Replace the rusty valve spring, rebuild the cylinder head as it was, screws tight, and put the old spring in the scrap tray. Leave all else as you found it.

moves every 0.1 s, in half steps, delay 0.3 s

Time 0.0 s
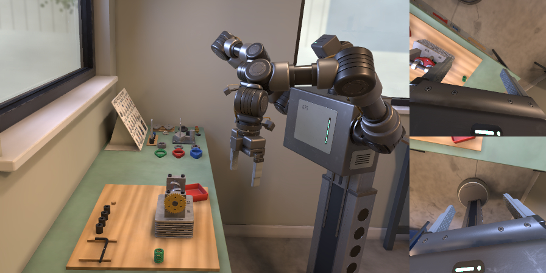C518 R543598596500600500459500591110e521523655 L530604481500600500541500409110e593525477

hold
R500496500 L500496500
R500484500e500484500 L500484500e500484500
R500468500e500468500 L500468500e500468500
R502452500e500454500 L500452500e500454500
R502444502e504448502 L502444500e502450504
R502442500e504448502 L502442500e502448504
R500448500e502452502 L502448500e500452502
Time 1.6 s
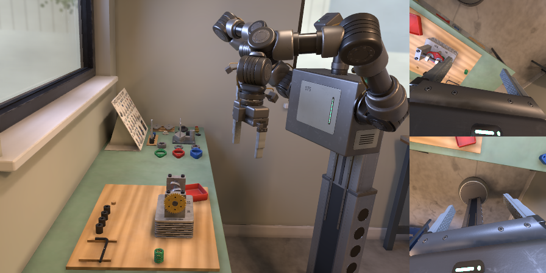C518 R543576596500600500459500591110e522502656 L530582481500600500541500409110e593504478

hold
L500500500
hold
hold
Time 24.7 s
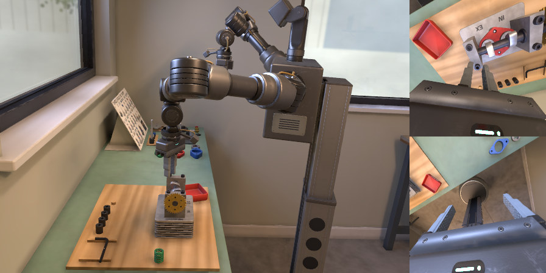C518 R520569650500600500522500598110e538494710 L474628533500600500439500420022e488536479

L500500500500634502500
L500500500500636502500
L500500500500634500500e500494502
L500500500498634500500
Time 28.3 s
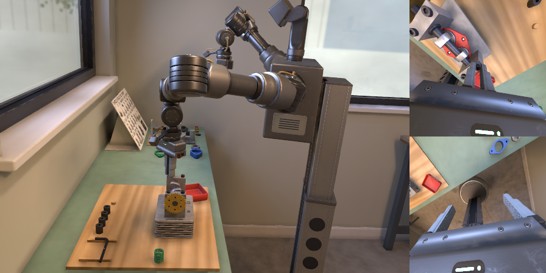C518 R520569650500600500522500598110e538494710 L474628534500600500426500568012e488535480

L500498498500364500500
L500498500500364500500e500502498
L500498500500364500500
L500498500500366500500
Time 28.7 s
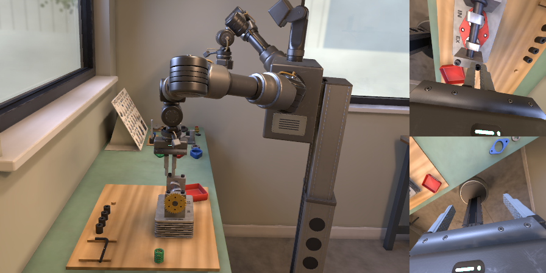C518 R520570650500600500522500598110e539494710 L474628534500600500401500484012e488535480

L500498500500374500500e500502498
L500498500500416500500
L500498500500462500500
hold
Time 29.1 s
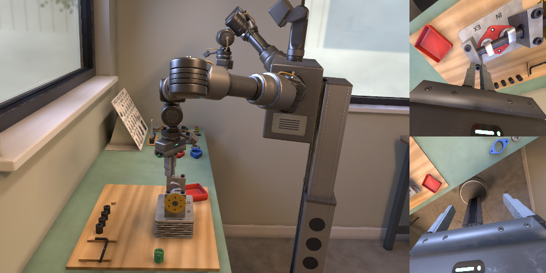C518 R520569650500600500522500598110e538494710 L474628534500600500451500413012e488536479

hold
hold
L500498500500550500510
L500498500500600500509
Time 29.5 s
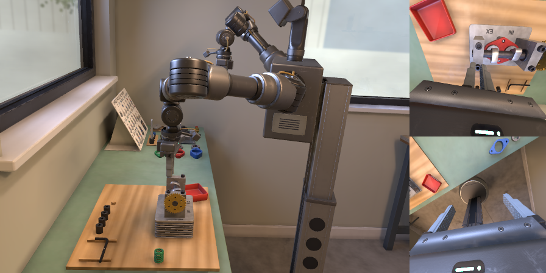C518 R520569650500600500522500598110e538494710 L474628534500600500487500401012e488536479

L500498500500630500500e500496504
L500498500500634500500
L502500500500636500500e500492504
L502500500500634500500
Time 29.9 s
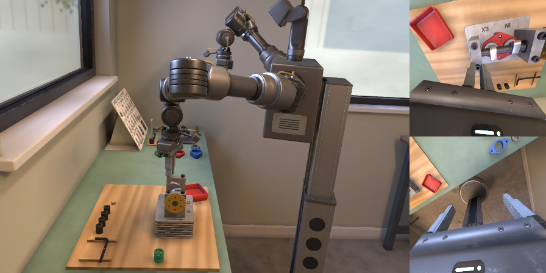C518 R520569650500600500522500598110e538494710 L474628534500600500458500409014e488536479

L500500500500634500500
L500500498500634500500e500496504
L500500498500634502500
L500500500500636502500e500490504
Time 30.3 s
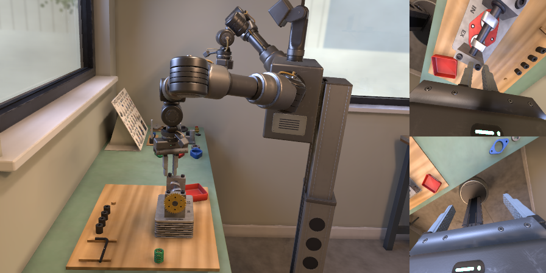C518 R520569650500600500522500598110e538494710 L474628534500600500403500476021e488535480

L500500500500636500500
L500500500500636500500
L502500500500634500500e500496504
L500500500500634500500
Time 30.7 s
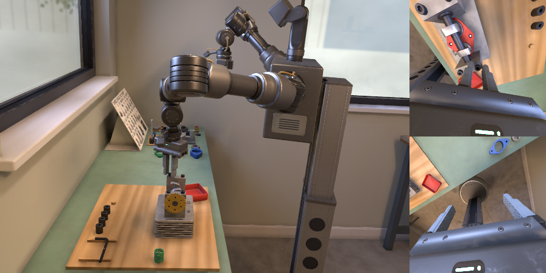C518 R520569650500600500522500598110e538494710 L474628533500600500420500560021e488534480

L500498500500634500500
L500498500500634500500e500496504
L500500500500634502500
L500500500500634502500e500492506
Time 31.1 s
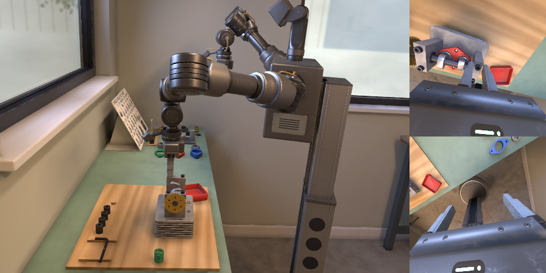C518 R520569650500600500522500598110e538494710 L474628533500600500498500600021e488533480

L500500500500634500500
L500498500500634500500
L502500500500636500500e502494500
L502500500500636500500
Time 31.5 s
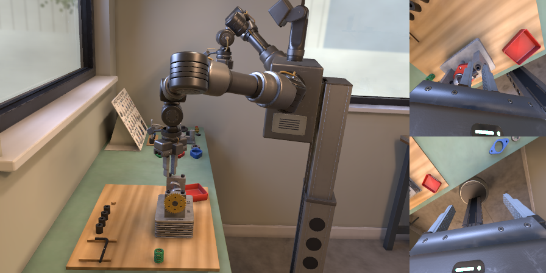C518 R520569650500600500522500598110e538494710 L474628533500600500577500564021e488533481

L500500500500634500500
L500498502500618500479e500492502
L500500500500536500500
L500500500500442500500
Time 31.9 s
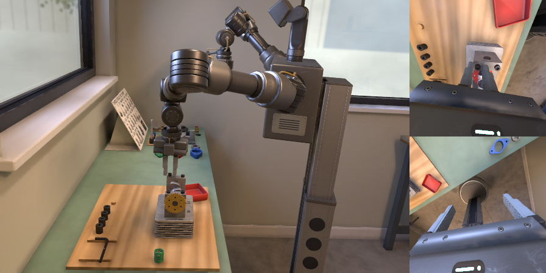C518 R520570650500600500522500598110e539494710 L474628533500600500598500480021e488531481

L500500500500382500500
L500500500500366500500e498506502
L500500500500364500500
L500500500500364500500e500498498
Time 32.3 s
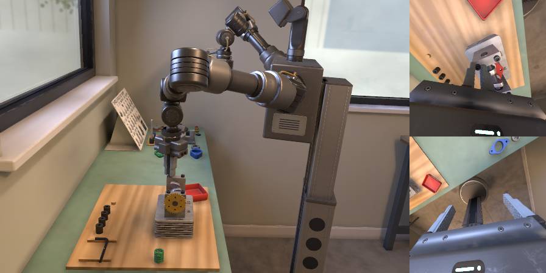C518 R520569650500600500522500598110e538494710 L474628534500600500587501451013e488531481

L500500500500366500500
L500500500500366500500
L500500500500366500500
L500500500502364500500e500506500
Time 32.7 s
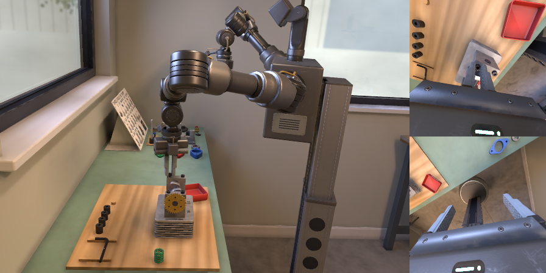C518 R520569650500600500522500598110e538494710 L474628534500600500593500538012e488532481

L500500500502366500500
L500500500500366500500
L500500500500364500500e500502498
L500500500500364500500
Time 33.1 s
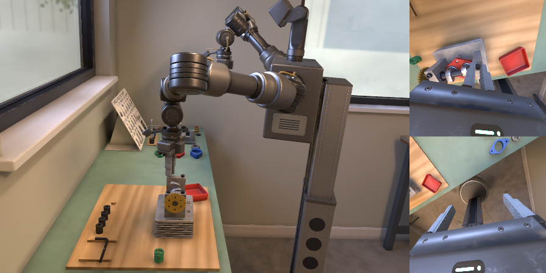C518 R520569650500600500522500598110e538494710 L474628534500600500528500596013e488533481

L500500500500366500500
L500500500500366500500e500504498
L500500500500364500500
L500500500500366500500
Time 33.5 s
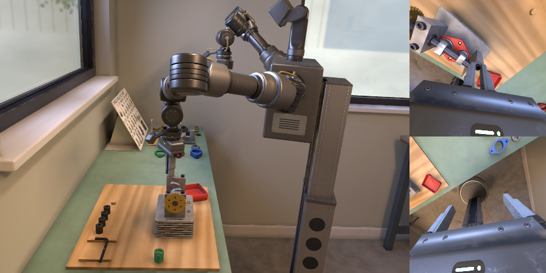C518 R520569650500600500522500598110e538494710 L474628534500600500442500582012e488534480

L500500500502366500500e502504496
L500500500502366500500
L500498500500366500500
L500498500500364500500e500502500
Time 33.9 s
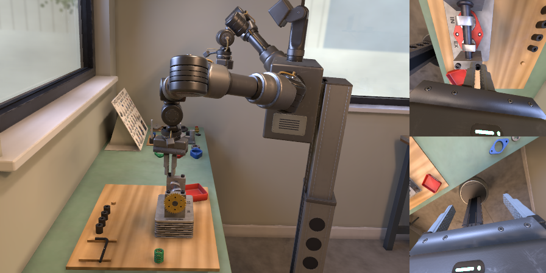C518 R520569650500600500522500598110e538494710 L474628534500600500400500506012e488535480

L500496500500364500500
L500496500500372500500
L500496500500416500500
L502498500500462500500
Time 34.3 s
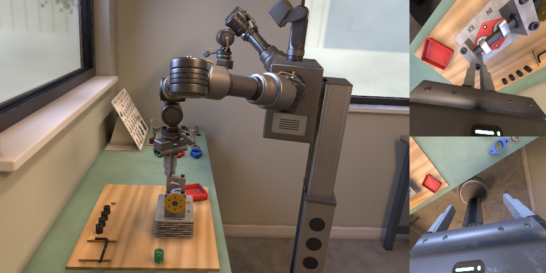C518 R520569650500600500522500598110e538494710 L474628534500600500433500426012e488536479

L502500500
hold
L500500500
hold
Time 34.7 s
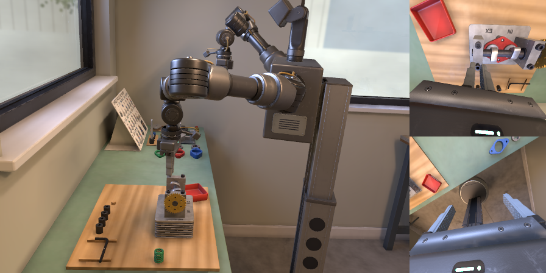C518 R520569650500600500522500598110e539494710 L474627533500600500486500401012e488536479

L500498500
L500492500
L500484500
L500474500e506476496
L500466500500506500500e506470502
L492454499500536500500e510450505
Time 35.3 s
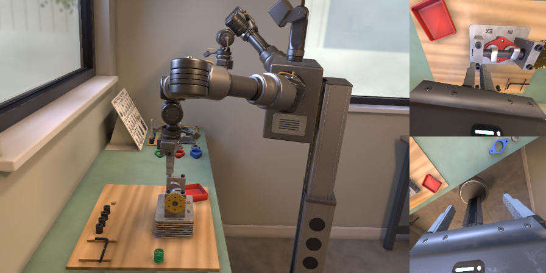C518 R520569650500600500522500598110e539494710 L474626533500600500487500401012e488536479

L482452499500570500500e509452509
L454476497500596500500e501470512
L430508495498606500500e484500525
L414536492498612500500
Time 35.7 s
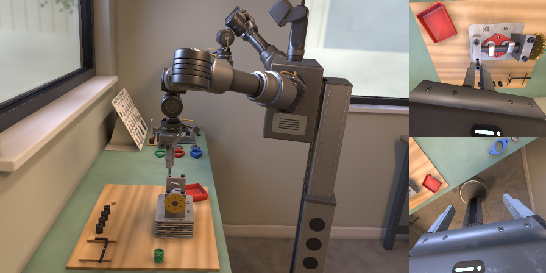C518 R520569650500600500522500598110e538494710 L473619533499600500473500404012e490530479

L410548494500614500500
L412552492500614500500
L414552494500616502500
L414550492500616502500
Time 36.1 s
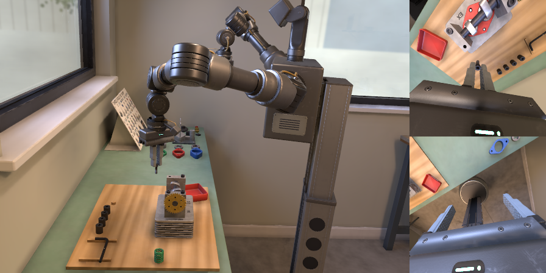C518 R520569650500600500522500598110e538494710 L460621532500600500417500445012e488528483

L414550492500616502500e471542542
L414550492500614502500e471552544
L416554495500614502500e471556552
L416554495500614502500e470550564
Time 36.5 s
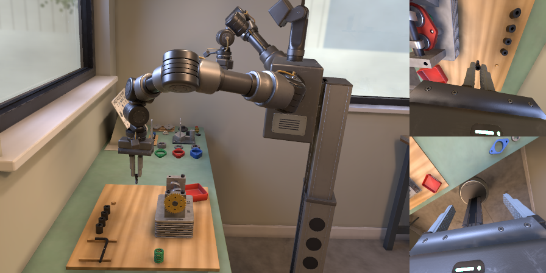C518 R520569650500600500522500598110e538494710 L443631531501600500402501518012e482533491

L420554495500612502500e473558570
L436550496500600502500e478552563
L458550497500582502500e487552547
L478534499500550502500e494536526
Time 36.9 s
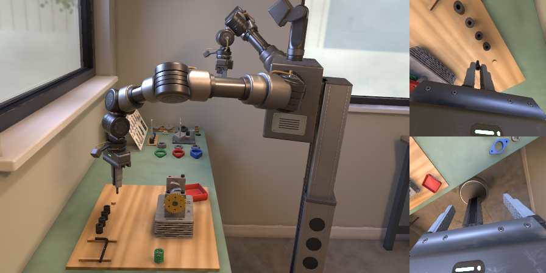C518 R520569650500600500522500598110e538494710 L427641530500600500441500581012e476543501

L494526498e497522512
Le500508502
L502504500
hold
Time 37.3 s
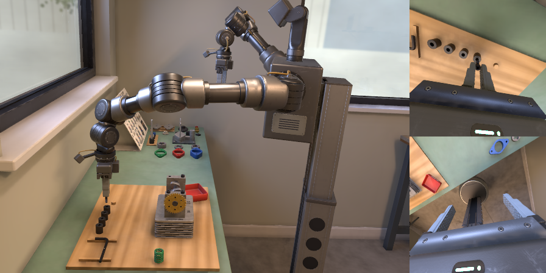C518 R520570650500600500522500598110e538494710 L419649529500600500485500599012e473552511

hold
hold
hold
hold
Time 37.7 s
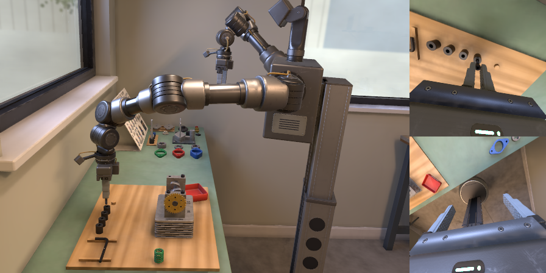C518 R520569650500600500522500598110e539494710 L419650529500600500485500599012e473553512

L502500500
hold
L504504500
L502508500
L502512498
L500512498
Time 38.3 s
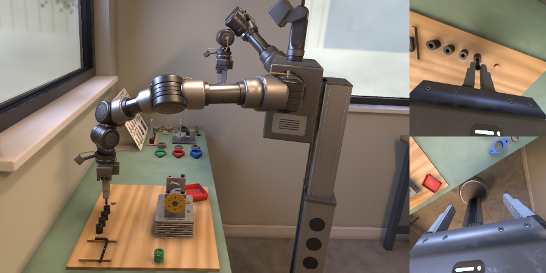C518 R520569650500600500522500598110e539494710 L419650529500600500485500599012e473553511

L500512500
L500512500
L500512500
L500514500
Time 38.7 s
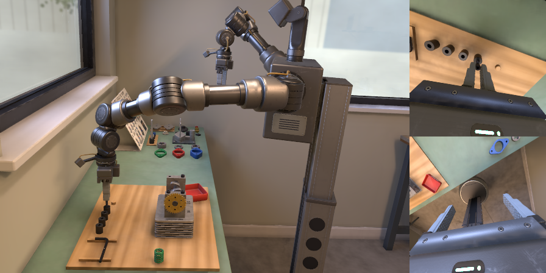C518 R520569650500600500522500598110e539494710 L419652529500600500485500599012e473555511

L500512500
L500512500
L500512500
L502514500
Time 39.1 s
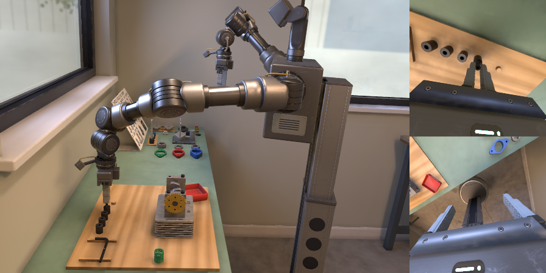C518 R520569650500600500522500598110e539494710 L419655529500600500485500599012e473556512

L502512500
L500512500
L500508500
L500506500
